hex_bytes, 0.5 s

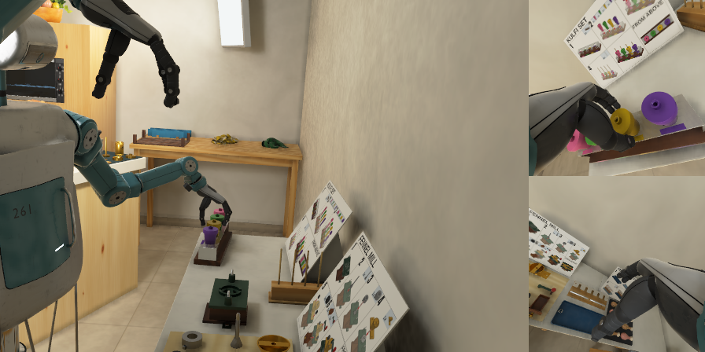R -186 51 732, 0 100 0, 97 0 -25, 96, tips 15 -12 123, 21 106 124, 4 106 125. L -140 545 1673, 0 100 0, -97 0 -26, 59, tips 15 -10 124, 21 -83 125, 4 -84 125. Base. Camera 662, 1 21 98, 100 -7 0

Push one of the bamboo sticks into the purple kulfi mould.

8008008008008008000008008008008008008008008008007FD800694800800800633800800800800800800800800800800800800
